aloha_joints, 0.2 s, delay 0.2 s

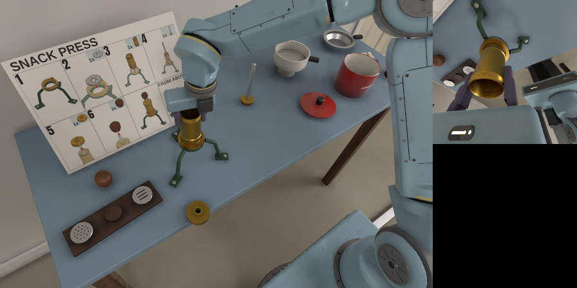R joints 21 38 54 101 -55 70 -134, 544 132 169, 1 0 -100, -31 -95 0, 50. Torso joints 483. Camera 171 380 678, 46 -37 -81, -58 -82 5
[0.361, 0.668, 0.943, 1.761, -0.965, 1.220, -2.346, 0.69, 0.483]

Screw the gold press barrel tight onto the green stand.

[0.286, 0.601, 0.830, 1.796, -0.839, 1.145, -1.750, 0.58, 0.482]
